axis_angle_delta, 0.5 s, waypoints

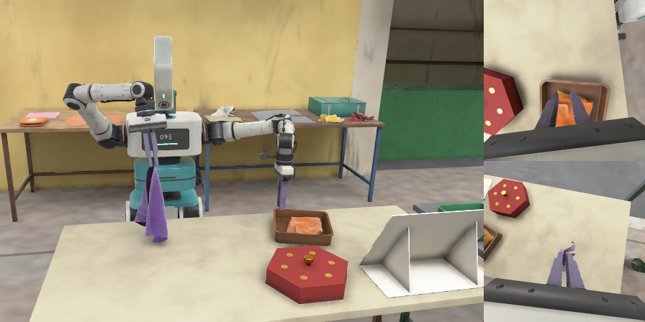R 523 -68 1128, 34 11 -93, 9 -99 -9, 9. L 492 425 924, 10 -3 -99, -99 10 -10, 29. Base. Camera 2008 -117 1606, -93 23 -30, 23 97 4

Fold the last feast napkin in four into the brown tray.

right position: 2.1 1.1 5.0; rotation: 0.37 -0.93 0.05 5.2; gripper: 0.5
left position: 1.2 6.1 -1.6; rotation: 0.28 0.72 -0.63 7.2
base: 0.0 0.0 0.0
